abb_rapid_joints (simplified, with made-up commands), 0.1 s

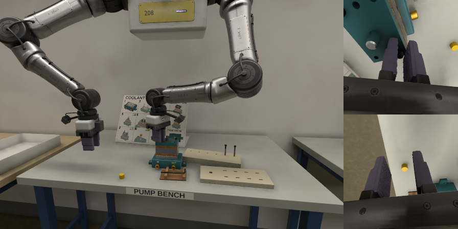R joints 46 53 -118 113 27 -53 -4, 219 -272 990, 0 0 -100, -100 -8 0, 34. L joints 27 10 -109 102 23 -84 -14, 112 -34 988, -1 1 -100, 85 -52 -1, 13. Torso joints 708. Base. Camera 817 111 1240, -97 -13 -21, -13 99 -1
T_ROB_R: MoveAbsJ [45.7,52.6,-118.3,112.5,27.4,-53.0,-4.0], v10, fine, tool0;
T_ROB_R: g_MoveTo 33.9;
T_ROB_L: MoveAbsJ [26.9,10.3,-109.4,101.6,22.6,-83.6,-13.5], v10, fine, tool0;
T_ROB_L: g_MoveTo 12.7;
Set_torso [708.0];
Set_base [0.0,0.0,0.0];

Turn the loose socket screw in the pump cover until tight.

T_ROB_L: MoveAbsJ [26.9,11.5,-109.6,102.5,21.8,-82.9,-13.2], v80, fine, tool0;
Set_base [0.0,0.1,0.0];
